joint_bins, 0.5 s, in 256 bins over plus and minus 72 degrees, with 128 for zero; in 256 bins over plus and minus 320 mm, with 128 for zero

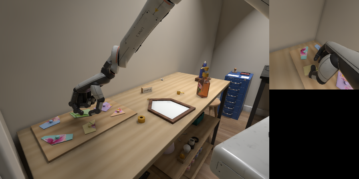R joints -23 43 91 52 45 -85, 594 402 71, -29 21 -93, 59 81 -1, 9, tips 24 45 155, 25 88 156, 9 62 103, -14 57 92, -30 56 83. Torso joints 525. Base. Camera 48 454 387, 83 -43 -36, -47 -88 -1

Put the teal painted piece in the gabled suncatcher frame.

113 127 132 151 96 154 20 128 128 128 128 128 128 128 128 128 128 128 128 128 128 128 128 128 128 128
